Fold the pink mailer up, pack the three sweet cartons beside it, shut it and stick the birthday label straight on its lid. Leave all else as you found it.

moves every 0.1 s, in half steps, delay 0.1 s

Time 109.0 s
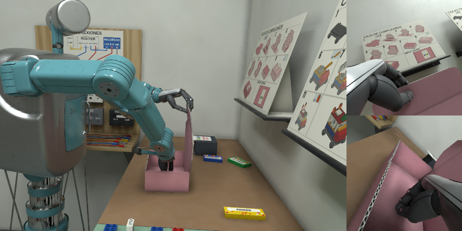C511 R498610494503600506526494596000t514547623i522551625m505549623e463513428 L515546514562561451429570498000t518457621i523443625m505446623e445564601

L480526498502500460500
L482528495502500460500
L484534497502500461500
L486542496502500461500
L488548495502500461500t498481491i495522489e434550477
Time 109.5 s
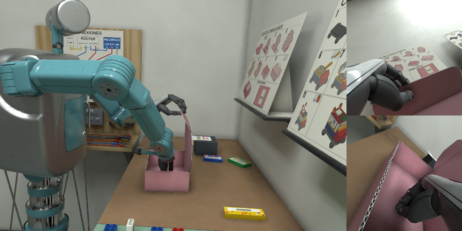C511 R498610494503600506526494596000t514547623i522551625m505549623e463513428 L510550514580534451460592498000t519456621i525443625m505446623e430576600

L491554497502498461500e446538477
L497560497505498463500e470522485
L504566499503500465500t500483492i498518492
L504542499t501492497i500507498m500504499
L502508499501500504500t502499499i502498501m500501500
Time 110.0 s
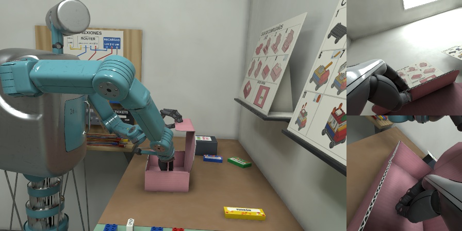C511 R498610494503600506526493596000t514547623i522551625m505549623e463513428 L508560513587509451489599499000t514459623i517446624m505444624e424581597

L501486502502498518500t504499499i504497501m500500499
L500478500500500521500t503497499i501499500m500502499
L500480500500500521500t502498499i501499500m500501499
L496480501500498519500t501501500i501498500m500499500
L481472500499498515500t500510501i501491500m500492500
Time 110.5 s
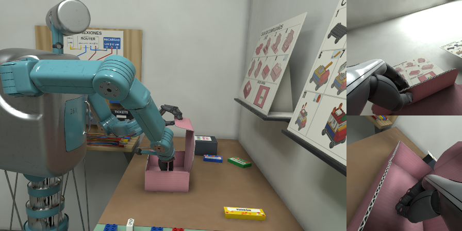C511 R498610494503600506526494596000t514547623i522551625m505549623e463513428 L507555514584524452473596499001t517458622i522442625m505442624e420583595

L466464500499500515500t499509501i500495500m500495500
L460466500500500515500t499511501i500492500m500492500
L462470500499500511500t499508501m499496501
L477482499500500506500t499506501i499497500
hold
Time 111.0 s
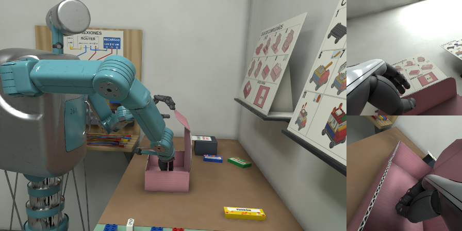C511 R498610494503600506526493596000t514547623i522551625m505549623e463513428 L497548513581532452463593499024t516472624i522432625m504433625e420582598

hold
hold
R497474497t505525487i498482491m500494497 L511450507493494511500t500503500i500498500m500497500
R497430497t503515493i498489495m500498499 L521408520486490523500t500504500i500497500m500496500e577468486
R501400497502502499500t501495500i500502499m499507501 L543426549486490530500t500505500i500496500m500495500
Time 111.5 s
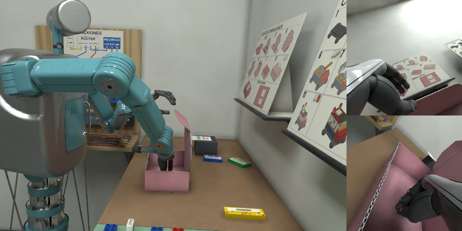C511 R498603494502600506526494596000t514547623i521552625m505549624e462506428 L500538516580536453455589493029t515475624i521431625m504431625e429579597

R495402491506504500500t501492502i500502500m500506502 L566468580488490529500
R491424471518510496500t501488501i500507500m500510501 L584490599488488527500t500504500i500496500m500496500
R487446447533520491500t501493501i500504500m500504501 L590496603486488528500e517450558
R484462425541530489500t500491500i500508500m500508500 L591498601486488528500t500505500i500495500m500495500e516446556
R479470410541538489500t500496500i500503500m500503500 L590498603486488528500t500503500i500497500m500498500e517446547
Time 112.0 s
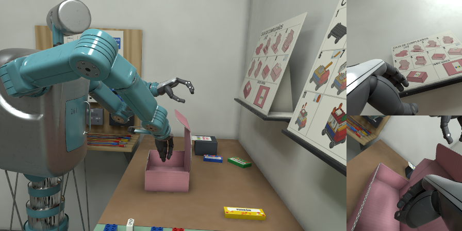C511 R495584484510596526539473588008t515535624i521559625m504559625e449503403 L521534541573551455435573477040t515481624i521425625m504425625e436565610

R476468399527542493500t500492500i500507500m500507500 L591498607486488528500t500505500i500495500m500495500e517446539
R475468397514542498500i500506500m500506500 L584498599488488527500m500497500
R484478436506528500500 L552498563493492517500
L518502522
R501502497
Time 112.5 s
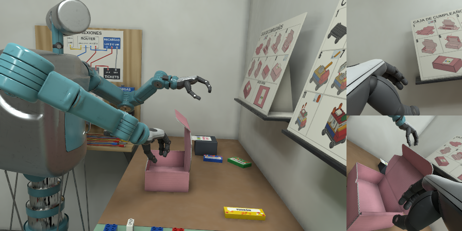C511 R491578466522591534560460569024t515528624i521567625m504567625e427510383 L537533560566560455425557466049t515485624i521421625m504421625e439555616

hold
Re497506499 Le499504498
hold
hold
Re497504499
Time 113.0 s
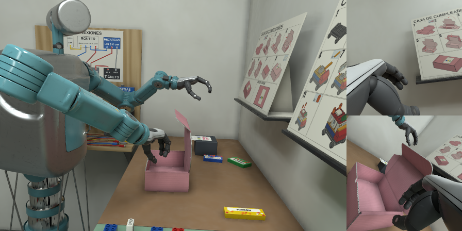C511 R491578466522591534560460569024t515528624i521567625m504567625e427510383 L537534560567560456426558466050t515485624i521421625m504421625e440556616

Re497510499
hold
Re495514497
hold
Re489520493
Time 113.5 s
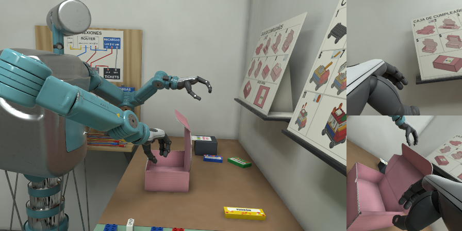C511 R491578466521592534560460569024t515528624i521567625m504567625e426513382 L537533560567560456426558466050t515485624i521421625m504421625e440556616

hold
Re490526495
Re487534494
Re486538494
Re489536497
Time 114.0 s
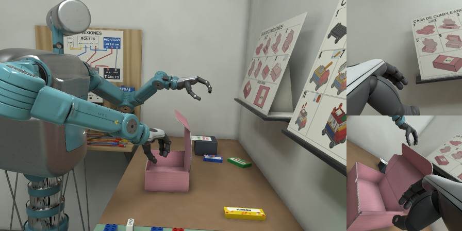C511 R491578466521592534560460569024t515528624i521567625m504567625e423520381 L537534560566560456425558466050t515485624i521421625m504421625e439556616

R500500500e489532497
Re489532497
Re490534501
R499500498t500497500i500502500m500502500e487534500 L501500502498500501500t500501500m500499500
R493488466493504504500i500503500m500503500e472508490 L526502529494496508500t500503500i500497500m500497500
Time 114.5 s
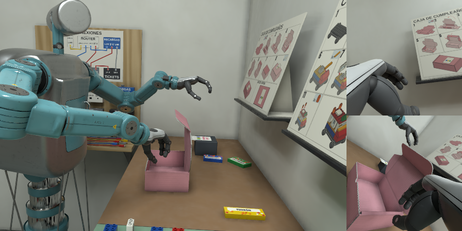C511 R491578466521592534560460569025t515527624i521567625m504567625e419529380 L537533560566560455425557466050t515485624i521421625m504421625e440556616

R484472423482508510500i500502500m500502500 L563504570490492520500t500501500i500499500m500499500
R467458412475500512500t500495500i500504500m500504500 L576514587487490525500t500505500i500495500m500496500
R449458426471484514500 L568534581486488528500t500501500i500499500m500499500
R457470457478482509500 L556558562486488528500t500506500i500495500m500494500
R480486483489490506500 L542578545486488530500t500501500i500500501m500499500
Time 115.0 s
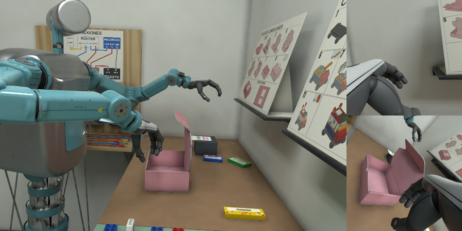C511 R482569447512598515559480578036t515522624i521572625m504572625e407522375 L554541579556568453419535454058t515489624i521417625m504417625e445548615

L526602527488488529500t500506500i500495500m500495500e510508484
L513622513488488527500t500500501i500499500m501500500e503520482
L506632506486488528500t500506500i500494500m500495500e501530477
L503634501486488528500t501500500i500499500m500499500e503530470
L502606499490490522500t500506500i500495500m500494500e505522475
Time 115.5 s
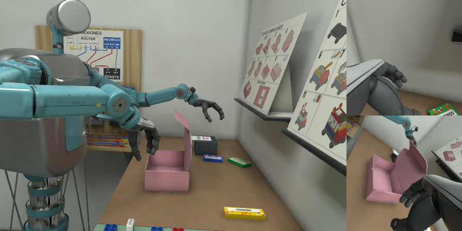C511 R481569446511598514558482579036t515521624i521572625m504572625e408522375 L557573583542575449419506442068t515495624i521411626m504412625e447554610

L500560500495494512500t500504500m500496500
L500526500
L500508500501498502500
hold
L500498500500500500500
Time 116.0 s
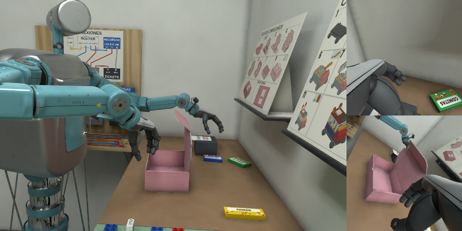C511 R481569446511598514558482579036t515521624i521572625m504572625e408522375 L557582583539576449420500440075t515498624i521408625m504408625e447555607

hold
hold
B505496498
B515488494
B527479490
B536472488
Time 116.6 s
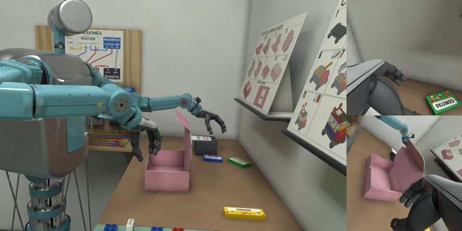C511 R486569440511598514560482578036t515521624i521572625m504572625e411522370 L564581575538576448419500441075t515498624i521408625m504408625e455555601

B539469487
B535472487
B527479490
B515488494
L497500505
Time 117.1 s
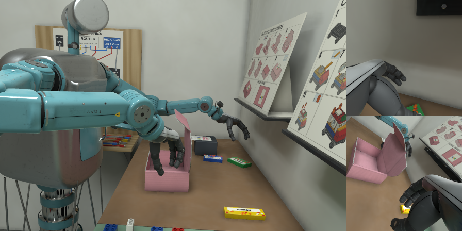C511 R500569421511598514563482576036t515521624i521572625m504572625e422522354 L584582552536577447417500445075t515498624i521408625m504408625e475555584

hold
hold
hold
hold
hold
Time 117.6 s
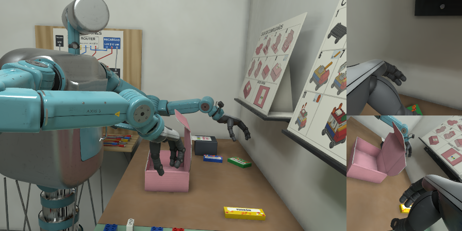C511 R499569421511598513563482576036t515521624i521572625m504572625e421522355 L583582553536576446417500445075t515498624i521408625m504408625e474555584

hold
R500506500e500510500 L500506500e500514494
R502520499e502534499 L502522499e500542481
R502538499e502556499 L501540497e502568472
R502546499e502564499 L502548499e502576472
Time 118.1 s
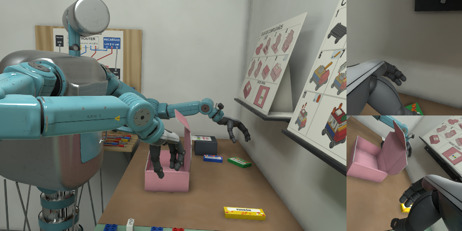C511 R499573421511598513563483576036t515521624i521572625m504572625e422528355 L583586553536576446417500445075t515498624i521408625m504408625e474564580

R500542500e502560499 L500542500e502572474
R498530501e501550497 L498528501e503562476
R498514501e500534500 Le503542476
Re501518502
hold
